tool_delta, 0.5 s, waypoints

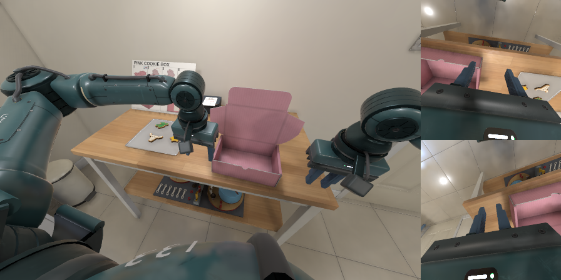R 272 309 206, 5 99 13, -94 0 34, 24. L -34 311 304, 4 99 13, -94 0 33, 65. Base. Head 19 40. Camera 446, 0 64 77, 100 0 0

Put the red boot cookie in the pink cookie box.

R500500500 L500500501 B498541401
